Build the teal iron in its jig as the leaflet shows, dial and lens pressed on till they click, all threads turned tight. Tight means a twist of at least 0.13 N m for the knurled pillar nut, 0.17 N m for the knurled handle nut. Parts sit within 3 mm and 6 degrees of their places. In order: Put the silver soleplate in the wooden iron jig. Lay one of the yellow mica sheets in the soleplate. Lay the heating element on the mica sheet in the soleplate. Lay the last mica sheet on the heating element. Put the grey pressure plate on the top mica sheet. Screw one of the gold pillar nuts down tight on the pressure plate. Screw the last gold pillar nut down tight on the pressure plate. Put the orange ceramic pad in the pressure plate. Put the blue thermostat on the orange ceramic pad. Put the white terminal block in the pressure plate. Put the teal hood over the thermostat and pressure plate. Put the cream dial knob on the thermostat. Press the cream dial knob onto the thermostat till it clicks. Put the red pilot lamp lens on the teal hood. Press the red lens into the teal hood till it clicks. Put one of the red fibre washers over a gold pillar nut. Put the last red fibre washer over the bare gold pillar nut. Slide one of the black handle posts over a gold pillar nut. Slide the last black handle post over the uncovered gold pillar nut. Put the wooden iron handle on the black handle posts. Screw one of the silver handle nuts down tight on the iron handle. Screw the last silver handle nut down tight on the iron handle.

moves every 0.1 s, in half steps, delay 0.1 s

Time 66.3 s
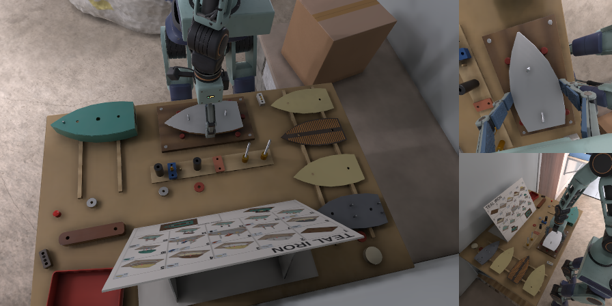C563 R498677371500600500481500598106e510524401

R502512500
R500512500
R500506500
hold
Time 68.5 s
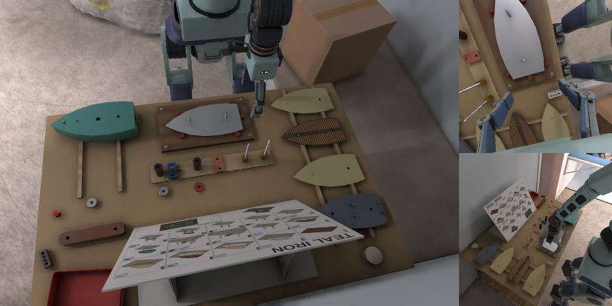C563 R532664381499600500482500598105e523517423

R606498532
R608504531
R606510532
R600522529502502498500
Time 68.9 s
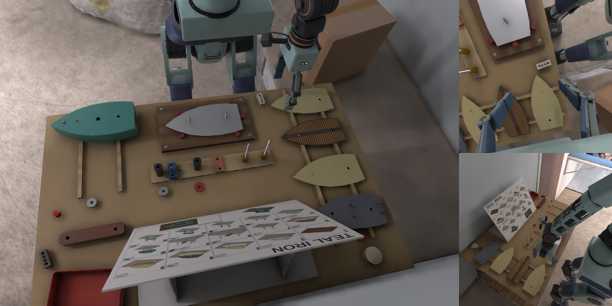C563 R555663388499600499483501599105e533519429

R587538525
R560540516
R528526509
R506512501
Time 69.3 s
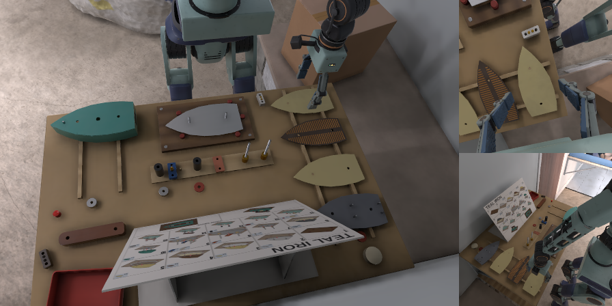C563 R574670394499600500484500599105e546525429

hold
hold
hold
R497522496500496500500
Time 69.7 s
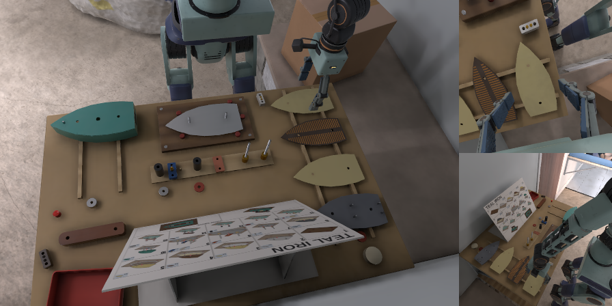C563 R575672394500600500484500599105e547526428

R495544495500494500500
R497544496
R500528498
R500514500
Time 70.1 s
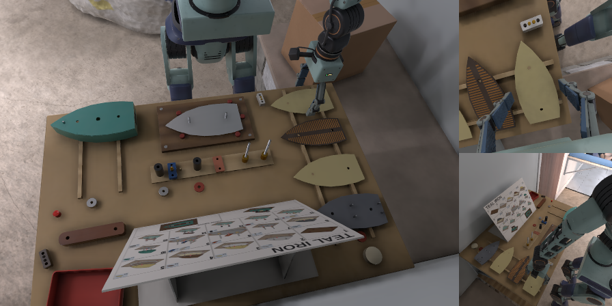C563 R574679393500600500481500598105e551530424

hold
hold
hold
R500500500500500500483
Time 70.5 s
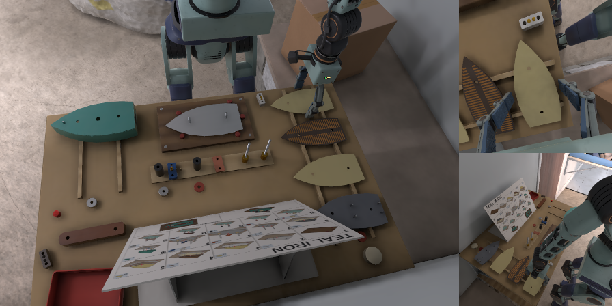C563 R574680393500600500481500598105e552531422

hold
hold
hold
hold
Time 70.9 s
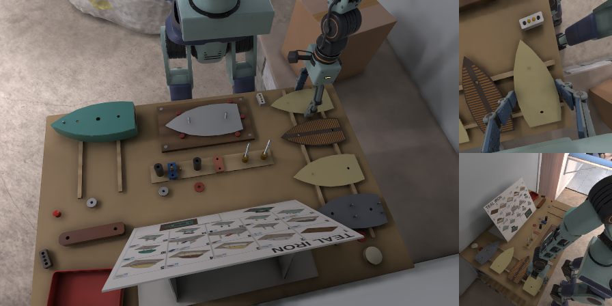C563 R574680393500600500481500598091e552531422

hold
R500488500500500500496
R500468500
R483450495
R448442486
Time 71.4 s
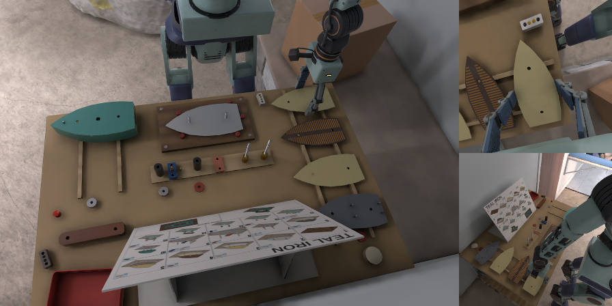C563 R574677393500600500481500598091e550529424

R420446477
R405458472
R398472470
R396480470
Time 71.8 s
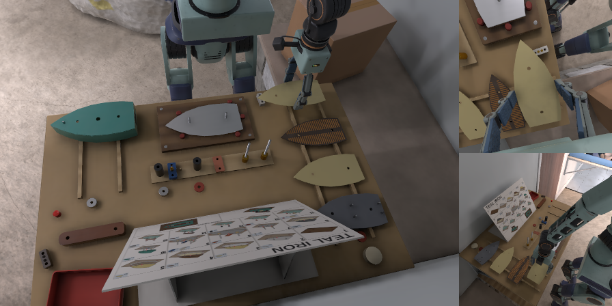C563 R558666389501600500481500598091e535520427

R392484469
R394488470
R394492468
R394496468
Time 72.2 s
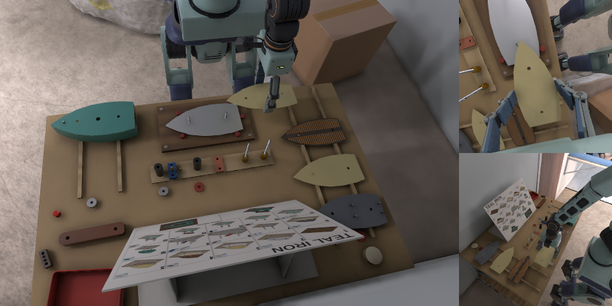C563 R535662382501600500481500598091e522516425

R392500469
R394506468
R400520469
R413536473
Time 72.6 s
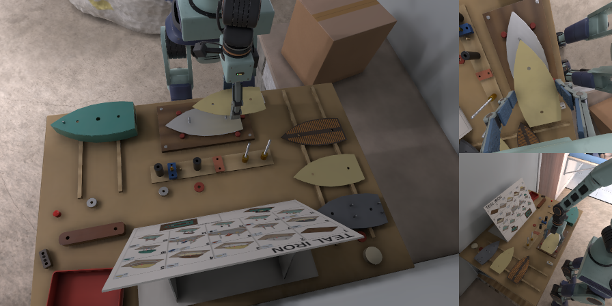C563 R512662375501600500481500598091e515516420

R439538482500500502500
R472524491
R494510499
hold
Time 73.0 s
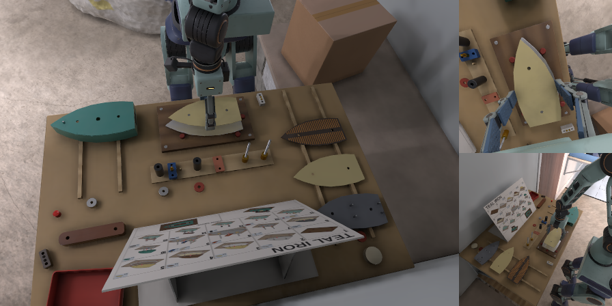C563 R498668371501600501481499598091e512520408

hold
hold
R502506500498500500500
R502512502496500503500
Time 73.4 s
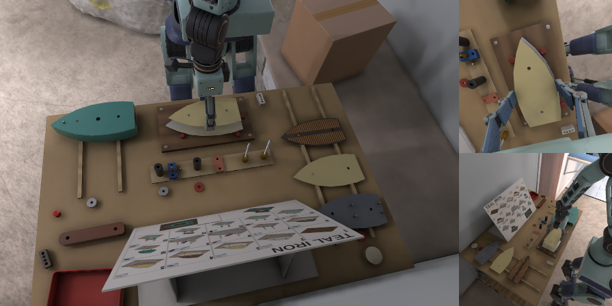C563 R498669371500600501481499598091e512521408

R500512502
R500512500
R500520500
R500528500
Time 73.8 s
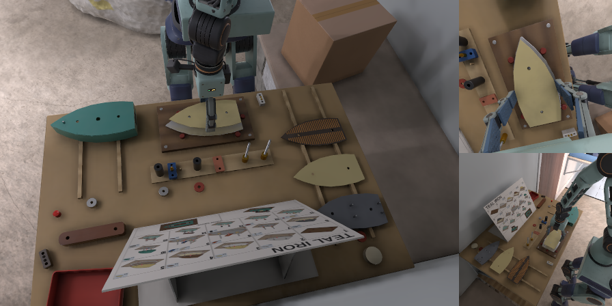C563 R498671371499600499481501598091e512522406

R498526500
R500518500
R500508500
hold
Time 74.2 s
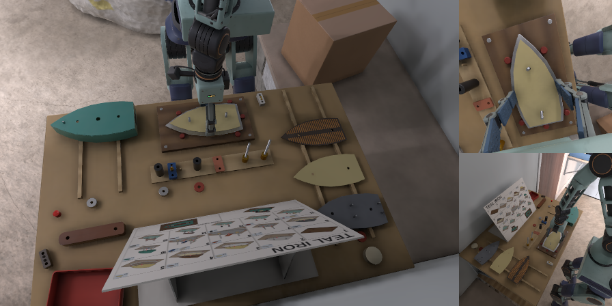C563 R498677371499600499481501598091e511525400

hold
R500500500500500500512
hold
hold
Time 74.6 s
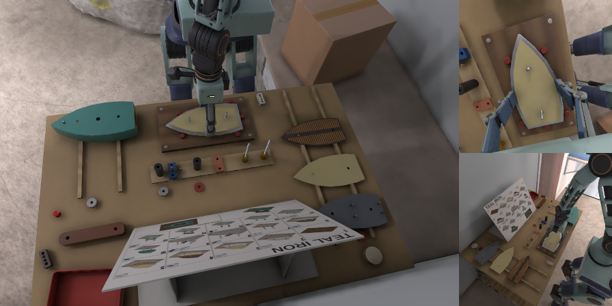C563 R498677371499600499481501598093e511525400

hold
R500496500
R500480500
R506464499
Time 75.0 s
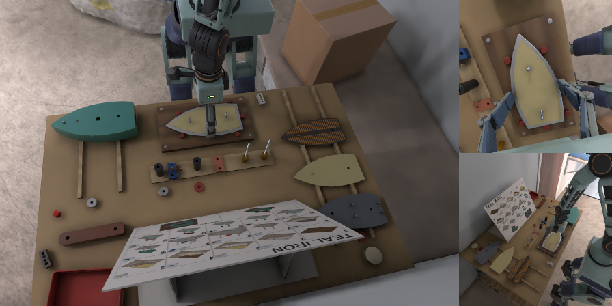C563 R498677371499600499481501598103e511525401

R534452497
R564448493
R584458491
R592474492
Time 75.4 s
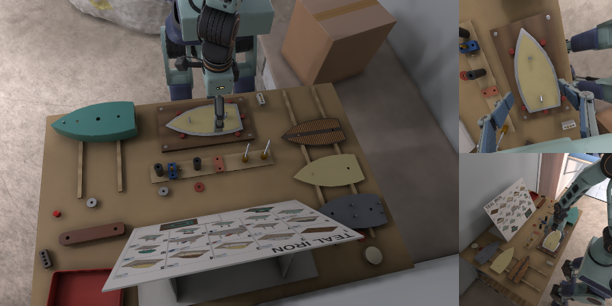C563 R506667370499600499481501598103e516520412

R598484492
R598488490
R598492490502500498500
R598496490
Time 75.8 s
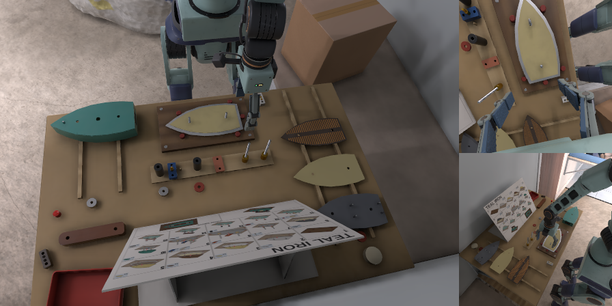C563 R527662369498600499481500598103e525519418

R600498492
R598500492
R598502490
R600506490
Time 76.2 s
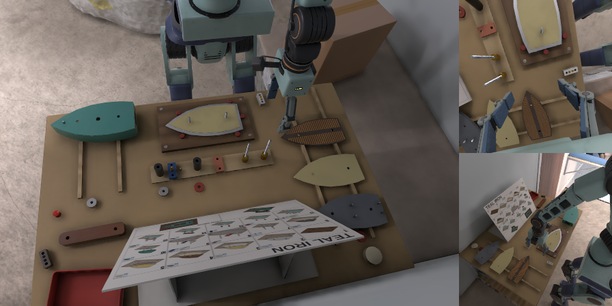C563 R548662367499600500481500598103e534522419

R598512492
R596520493499500496500
R584532493
R566542493
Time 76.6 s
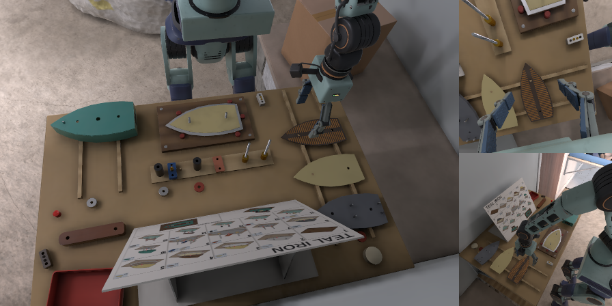C563 R570664365499600500481500598103e546528418

R538534494
R512518500
hold
R498500498
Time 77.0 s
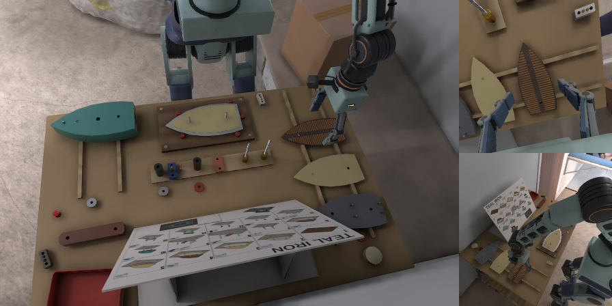C563 R580671365500600500481500598103e553534415

R500500498
hold
R500504500
R500522500
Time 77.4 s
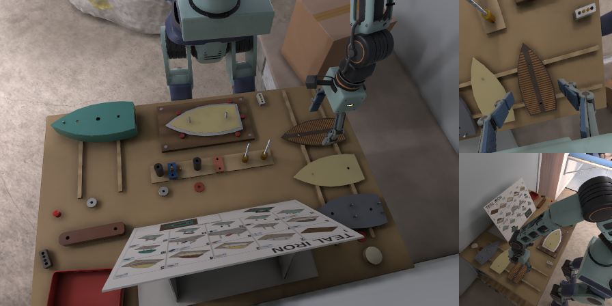C563 R579671364500600500481500598103e553534415

R498542498
R498542498
R500528500
R500514500500500500500
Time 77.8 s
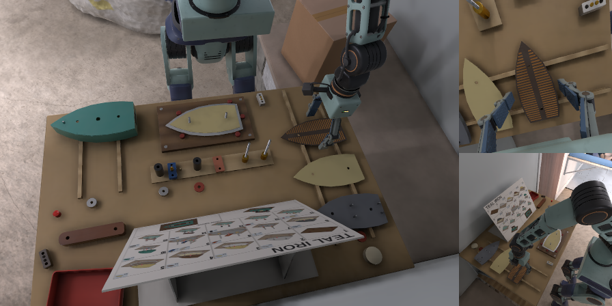C563 R579678364500600500481500598103e556538412

hold
hold
hold
R500500502500500500481
hold
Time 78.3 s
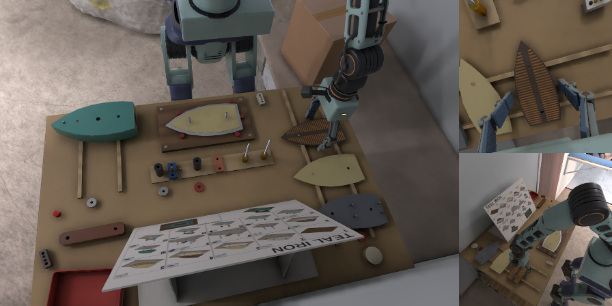C563 R579680364500600500481500598103e556539411

hold
hold
hold
hold
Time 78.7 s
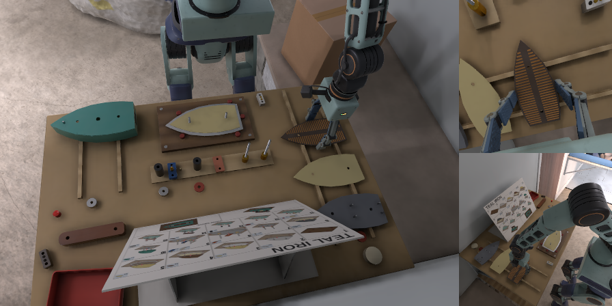C563 R579680364500600500481500598089e556539411

R500488500500500500494
R500468500
R484450501
R452440504
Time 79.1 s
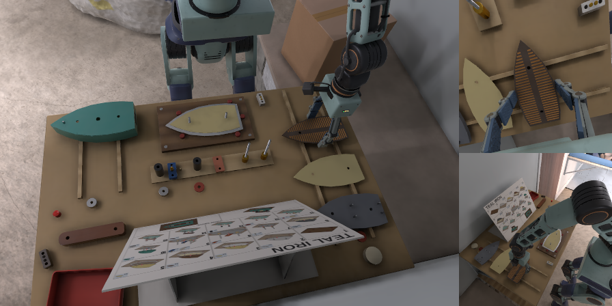C563 R579675364500600500481500598089e555537412

R426448507
R411460506
R405472507
R404480509
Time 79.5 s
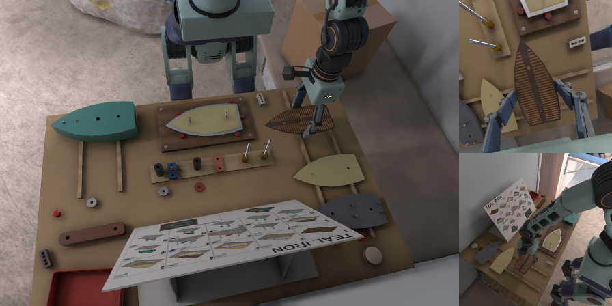C563 R562665366501600499481501598089e543527417

R404484509
R402486510
R402488510
R402492510
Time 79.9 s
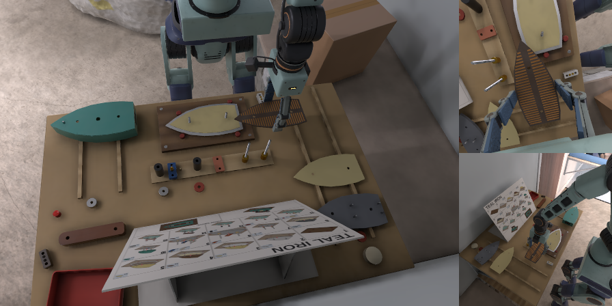C563 R541662368501600500481501598089e531521418

R400496508
R402498508
R404502509
R402508510
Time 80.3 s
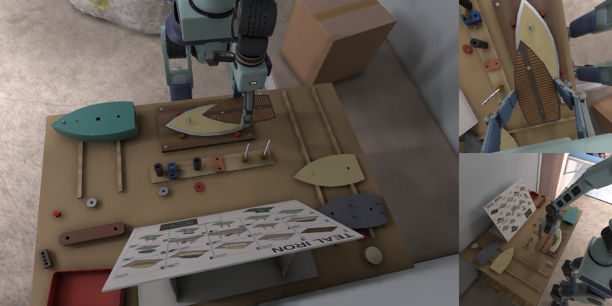C563 R519661369501600500481500598089e520518419

R407520506
R420534506
R444536505
R476524503
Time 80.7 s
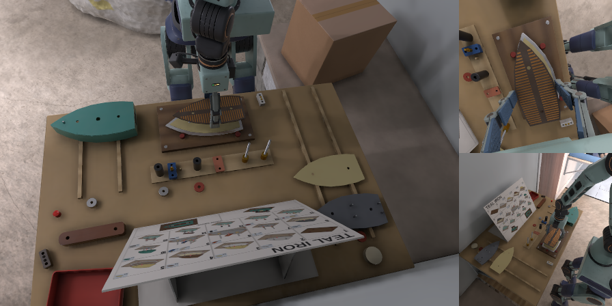C563 R500666371501600500481500598089e513519413

R496510501
hold
hold
R500500500
hold
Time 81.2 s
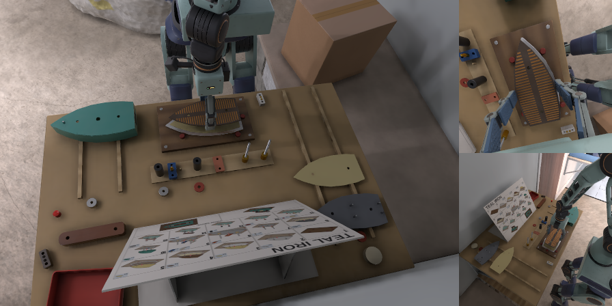C563 R498668371500600500481500598089e513520409

R500504500
R502508502
R502512502
R500510500
R500514500
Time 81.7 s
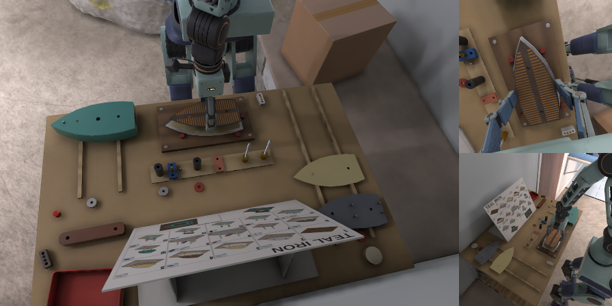C563 R499670371500600500481500598089e513521407

R500524500
R500528500
R500522500
R500512500
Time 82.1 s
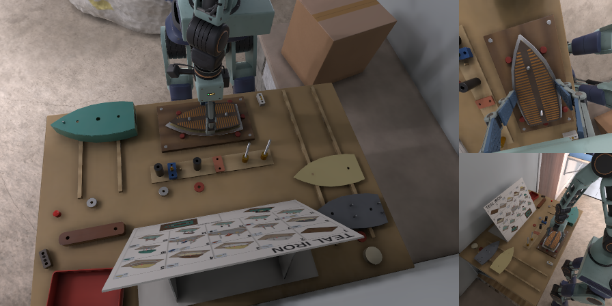C563 R499675371500600500481500598089e512524402

hold
R500500500
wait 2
R500500500500500502512
hold
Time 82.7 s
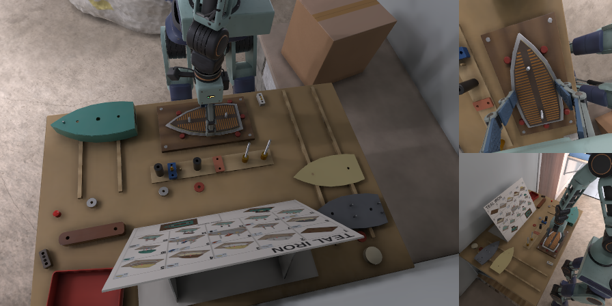C563 R499677371500600500481500598089e511525400

R500500500
hold
R500490500
R500472500
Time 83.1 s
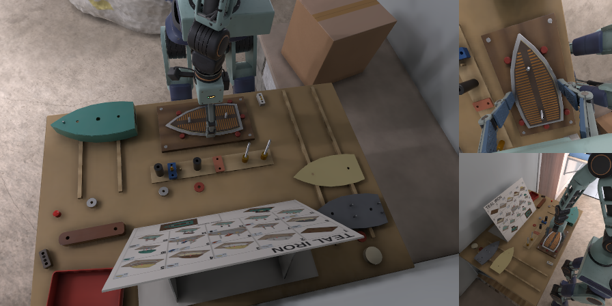C563 R498677371499600500481500598101e512525400

R519454502
R552442504
R582444504500500500503
R598460503
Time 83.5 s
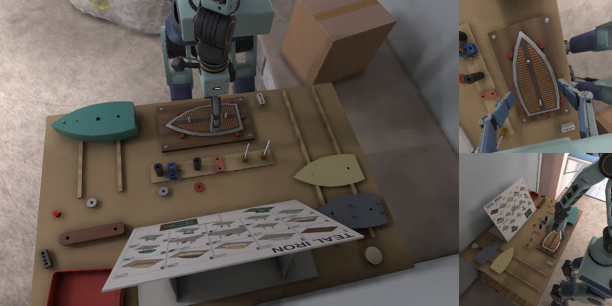C563 R504667372500600500481500598101e516520411

R606476499
R611486494
R612492490
R609496486
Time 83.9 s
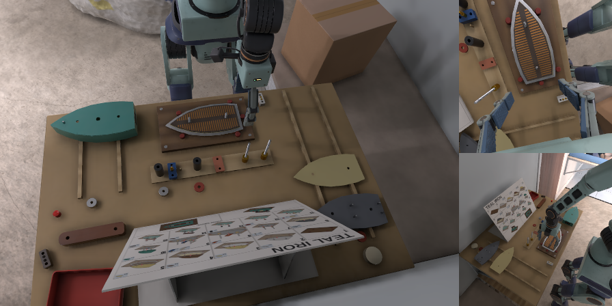C563 R526661372499600500481500598104e523518421

R608498480
R609502474
R605506465
R602510457
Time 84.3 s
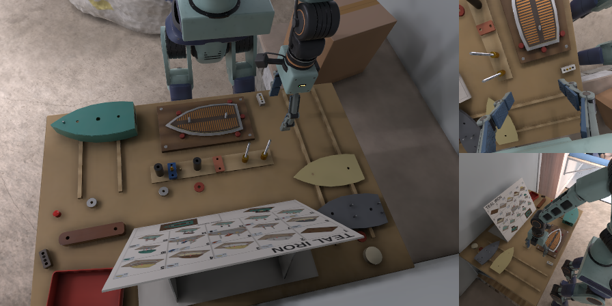C563 R550660368499600500481500598104e535522420

R594514449
R587518438499500496500
R579522427
R565526418
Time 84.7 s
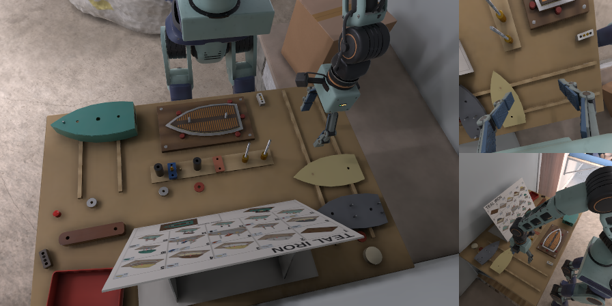C563 R572663356499600500481499598104e548532414

R554528412
R540528404
R523524422
R507518462
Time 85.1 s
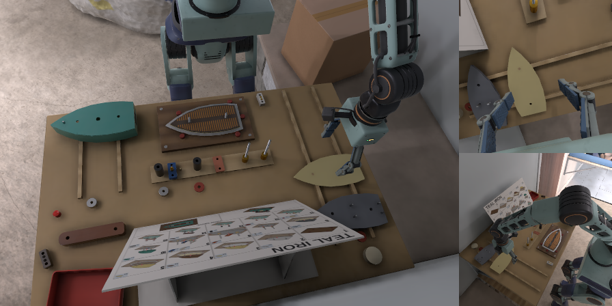C563 R585669338499600501481499598104e557546401

R500508490
hold
R498500498
R498500500
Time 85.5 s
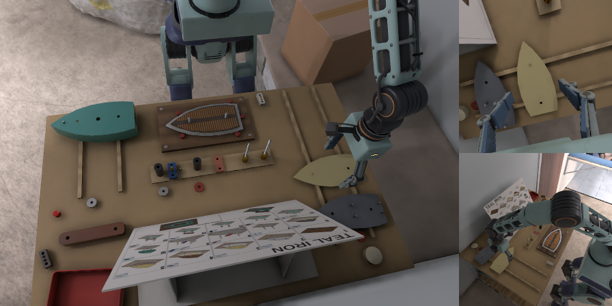C563 R586672333500600500481500598104e558550398

hold
hold
R498524500
R496544503
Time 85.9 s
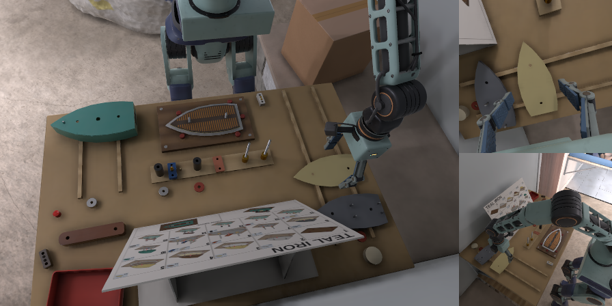C563 R586672333500600500481500598104e558550398

R498542502
R498526500
R500512498
hold
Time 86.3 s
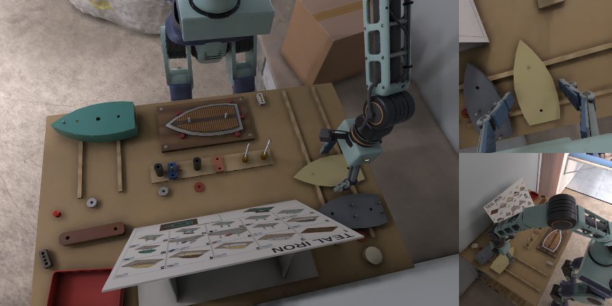C563 R586680333500600500481500598104e559554396

hold
hold
R500500500500498500483
hold
hold
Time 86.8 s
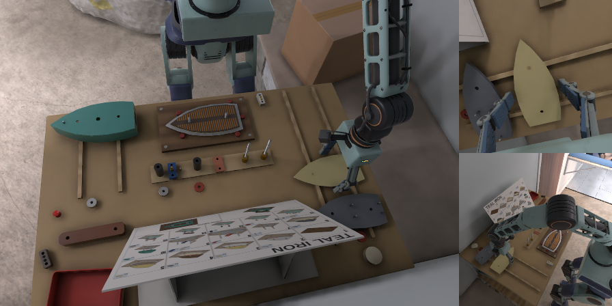C563 R586680333500600500481500598104e559554396

hold
hold
hold
R500490500
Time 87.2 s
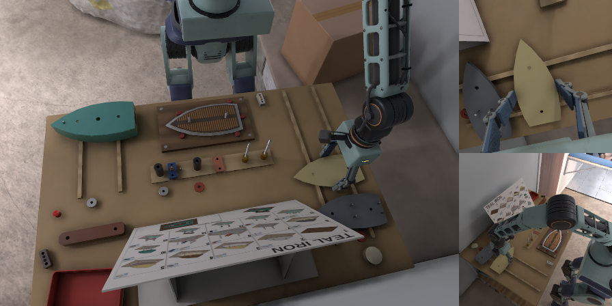C563 R586680333500600500480500598091e559554395

R500470500
R493456524
R478460566
R463464591
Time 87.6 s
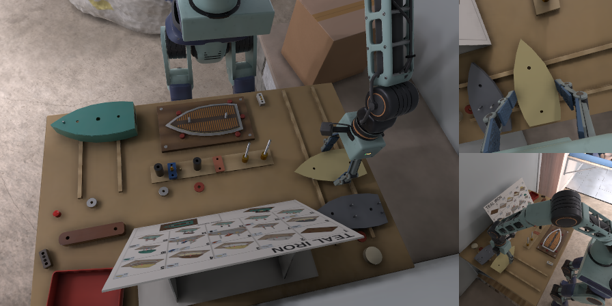C563 R584674337500600500480500598091e558550398

R449468592
R435470582
R425472574
R415472564
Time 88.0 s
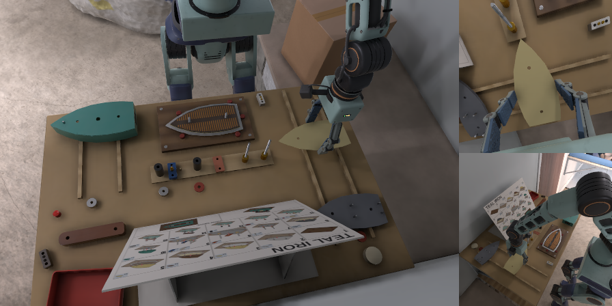C563 R572667356501600499480501598091e550534411

R405476554
R399478545
R399482535502502502500
R393486528
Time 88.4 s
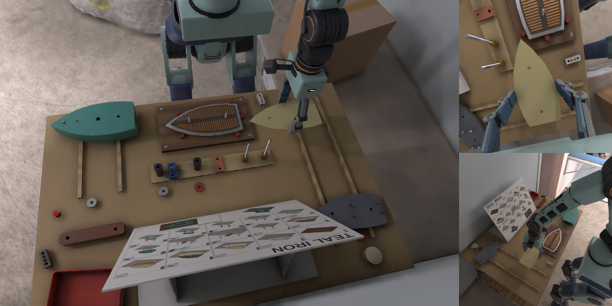C563 R551662367501600499480501598091e536523419

R392490522
R391492514
R390496510
R389502504
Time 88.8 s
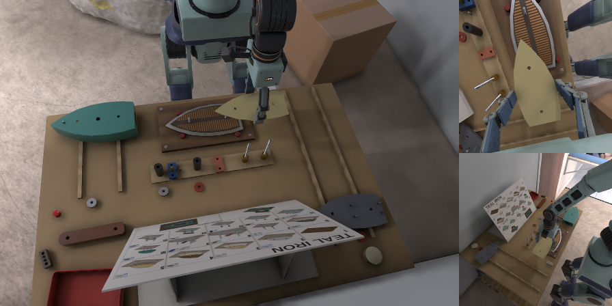C563 R527659372501600500481500598091e523518421

R390510500
R395524497
R411542493
R440544494
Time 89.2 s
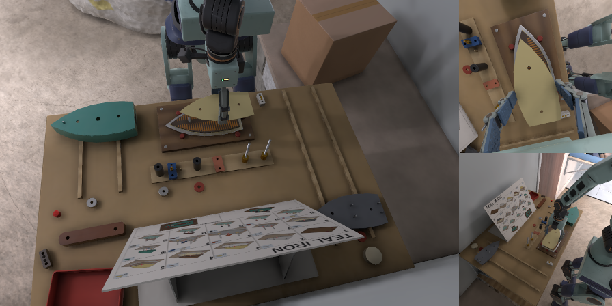C563 R504663372501600500481500598091e515517417

R473528495
R494510499
hold
hold
